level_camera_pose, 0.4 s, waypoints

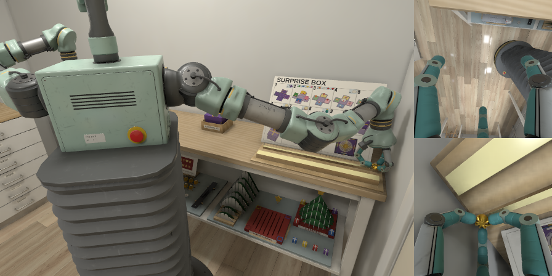R 567 499 730, 12 99 -7, 0 7 100, 25, tips 0 -22 133, 17 9 132, -17 9 133. L -564 286 1044, 0 100 0, 100 0 9, 142, tips 0 82 147, 71 -41 147, -71 -41 147. Base. Camera 1342, -2 44 90, 100 4 0
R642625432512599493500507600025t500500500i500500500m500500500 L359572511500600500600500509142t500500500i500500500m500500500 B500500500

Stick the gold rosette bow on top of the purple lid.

R613607453512599493501507600010t500502499i495498498m505498497
